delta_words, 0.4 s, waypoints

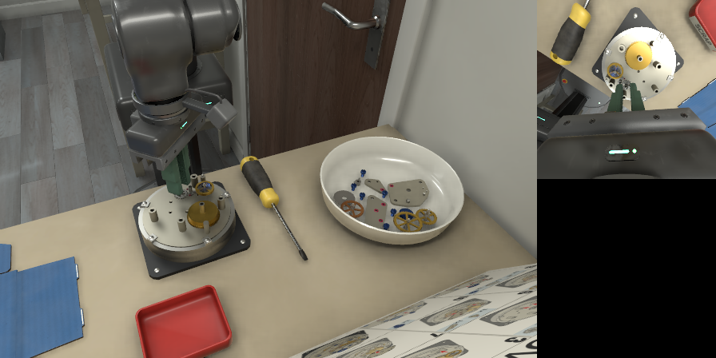R -128 420 438, 0 100 0, -37 0 -93, 12. Camera 485, 0 69 73, 100 -1 0

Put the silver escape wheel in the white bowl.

R right 1 down 4 away 1 close 12
